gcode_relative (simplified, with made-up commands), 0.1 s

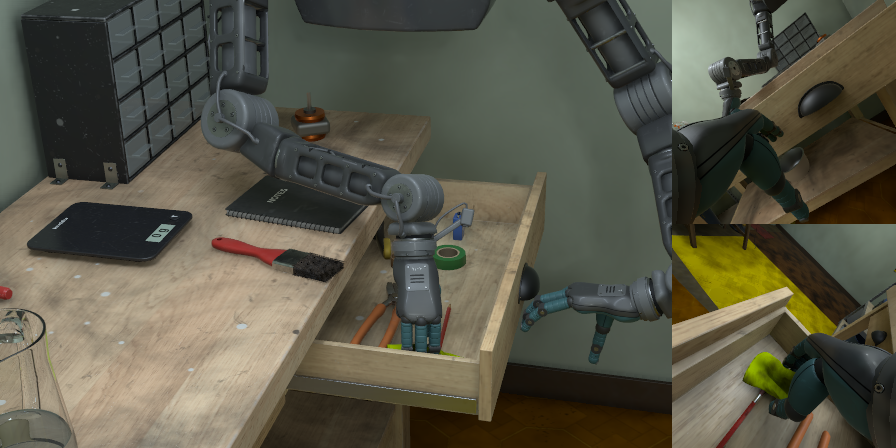R 395 139 763, -19 -6 -98, 94 28 -20, 43, tips 15 17 124, 21 76 125, 4 75 125, -13 77 123. L 280 327 732, 1 -48 -87, -1 87 -48, 96, tips 15 12 123, 21 -106 124, 4 -106 125, -13 -107 122. Camera 1731 454 1637, -85 -29 -44, -30 95 -4

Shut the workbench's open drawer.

T1 G91 G1 X-0.2 Y0.6 Z16.2 A0.0 B0.0 C0.0 S48.6
T2 G91 G1 X0.5 Y-0.6 Z-3.5
